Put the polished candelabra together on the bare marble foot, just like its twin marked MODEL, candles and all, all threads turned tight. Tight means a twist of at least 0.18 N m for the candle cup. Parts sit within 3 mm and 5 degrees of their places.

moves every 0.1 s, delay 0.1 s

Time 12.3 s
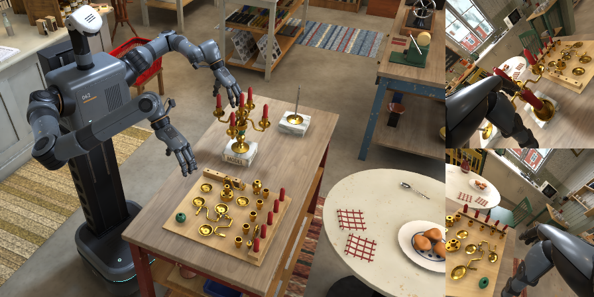C540 R465724506499600500573500432096t517487622i529606624m506607625r482607621e366702492 L504735622500600501426499568096t517513622i529394623m506393625r482393621e436708711

hold
R500498500 L500498500
R500492500e500492500 L500492500e500492500
R500484500e500484500 L500484500e500483500
R499478500e500478500 L499478500e500478500
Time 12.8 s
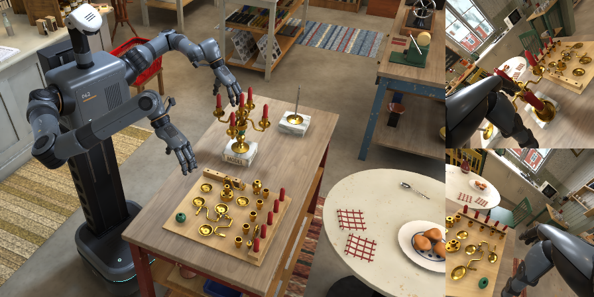C540 R465721506499600500573500432096t517487622i529606624m506607625r482607621e367701492 L505732622500600501426499568096t517513622i529394623m506393625r482393621e436707711

R499475500e501478500 L499476500e501481500
R500475500e501479500 L500476500e501482499
R500478500e500478500 L500477500e500479500
R500480500e499478500 L500478500e499477500
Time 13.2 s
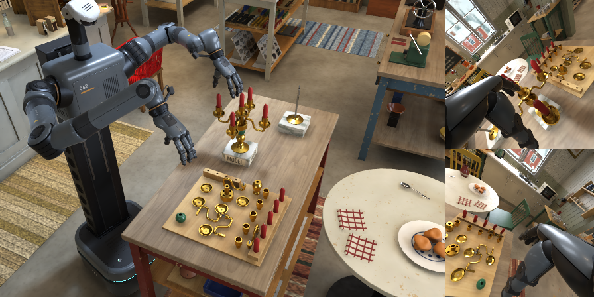C540 R465711506499600500573500432096t517487622i529606624m506607625r482607621e367691492 L504722622500600501426499568096t517513622i529394623m506393625r482393621e437698711

R500479500e500478500 L500479500e500477500
R499480500e500480500 L500480500e500480500
R499481500e500481500 L500481500e500481500
R500482500e500482500 L500482500e500482500
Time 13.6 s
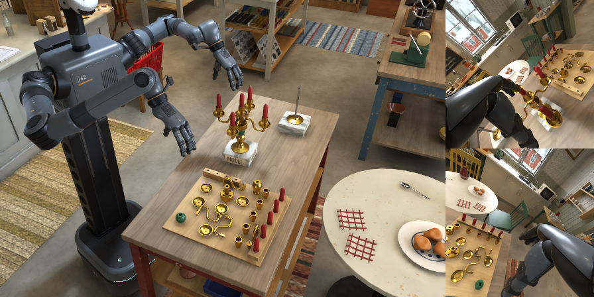C540 R464702506499600500573500432096t517487622i529606624m506607625r482607621e367681492 L504713622500600501426499568096t517513622i529394623m506393625r482393621e437688711

R500486500e500485500 L500486500e499483500
R500492500e499489499 L500492500e498486501
hold
hold
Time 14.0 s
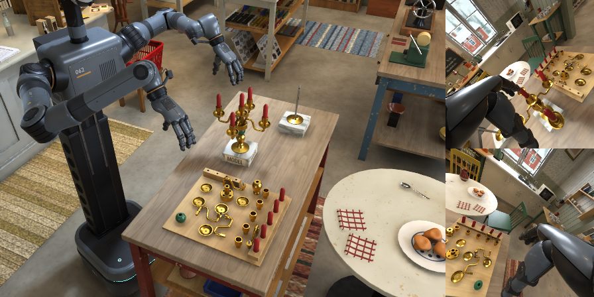C540 R464697506499600500573501432096t517487622i529606623m506607625r482607621e366675492 L504708622500600501426499568096t517513622i529394623m506393625r482393621e436681711

hold
L500499500
hold
hold
Lr501511501
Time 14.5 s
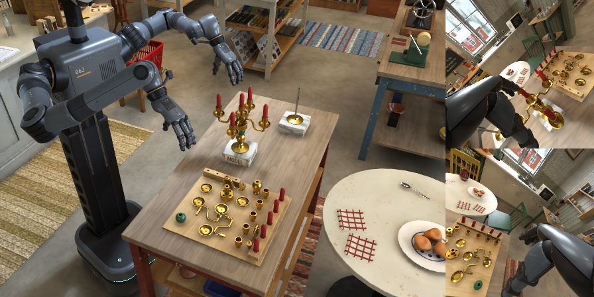C540 R465697506499600500573500432096t517487622i529606623m506607625r482607621e366675492 L504708622500600501426499568096t517513622i529394623m506393625r482393621e436681711

Lr504542495
Lr505563468
Lr504553450
Lr501526456
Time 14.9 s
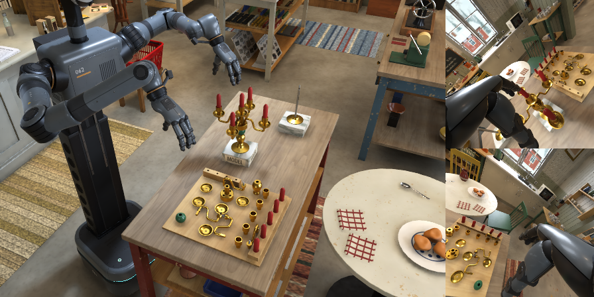C540 R465697506499600500573500432096t517487622i529606623m506607625r482607621e366675492 L504708622500600501426499568096t517513622i529394623m506393625r487447605e436681711

hold
Lr500501493
Lm500501500r500499494
L500496503500499500500t500494502i499506501m500506500
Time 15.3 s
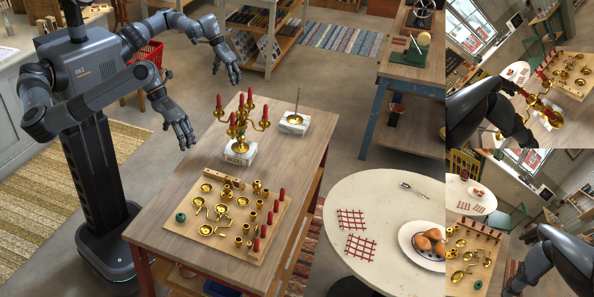C540 R464697506499600500573500432096t517487622i529606623m506607625r482607621e366675492 L504708623500600501426499568096t517513622i529394623m506393625r487461571e436681711

L501491509500497500500t500489502i499511501m500512500r500499497e500512499
L502484517500491500500t500488502i499511501m500512500e496516501
L503477525500484500500t500488500i499512500m500512500
L504472530500479500500t500490499i500505500m500510500
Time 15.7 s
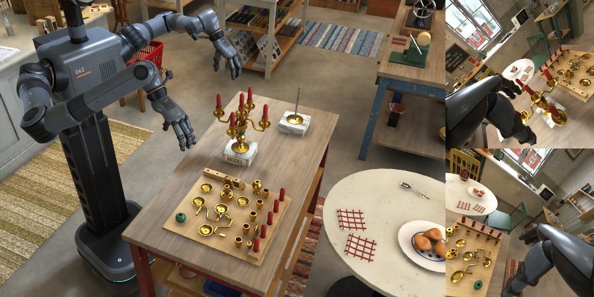C540 R465697506499600500573500432096t517487622i529606623m506607625r482607621e366675492 L505702628500600500420500560080t517502624i528405625m506405625r487459567e436685711

L504469533500476500500t500492499i500504500m500505500
L505469532500476500500t500496500i500504500m500504500
L504473528500479500500t500496500i500503500
L503478523501484500500t500492500i500504500m500504500r500500498
